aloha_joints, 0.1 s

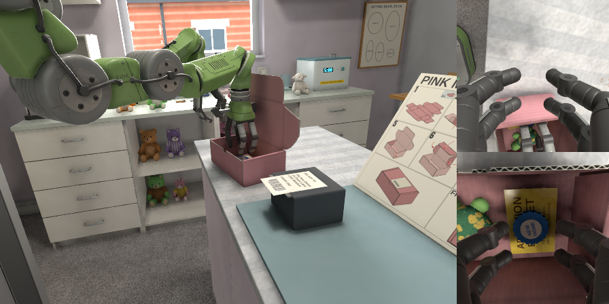R joints -28 19 60 18 42 -117 -23, 554 68 909, 0 5 -100, -1 100 5, 48, tips 18 -32 146, 18 32 146, -18 32 146, -18 -32 146. L joints 9 -13 75 57 60 -139 -134, 539 240 975, 20 -9 -98, 98 0 20, 26, tips 19 21 147, 18 -21 147, -18 -21 147, -18 21 147. Torso joints 731. Base. Camera 167 -678 1208, 39 85 -35, 90 -44 -5
[0.158, -0.227, 1.301, 1.003, 1.054, -2.418, -2.332, 0.20, 0.019, 0.021, 0.147, 0.018, -0.021, 0.147, -0.018, -0.021, 0.147, -0.018, 0.021, 0.147, -0.489, 0.336, 1.040, 0.313, 0.733, -2.044, -0.397, 0.38, 0.018, -0.032, 0.146, 0.018, 0.032, 0.146, -0.018, 0.032, 0.146, -0.018, -0.032, 0.146, 0.731, 0.000, 0.000, 0.000]

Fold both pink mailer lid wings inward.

[0.158, -0.227, 1.301, 1.003, 1.053, -2.418, -2.332, 0.20, 0.019, 0.021, 0.147, 0.018, -0.021, 0.147, -0.018, -0.021, 0.147, -0.018, 0.021, 0.147, -0.489, 0.350, 1.141, 0.266, 0.795, -2.151, -0.333, 0.39, 0.018, -0.033, 0.147, 0.018, 0.032, 0.146, -0.018, 0.032, 0.146, -0.018, -0.033, 0.146, 0.731, 0.000, 0.000, 0.000]
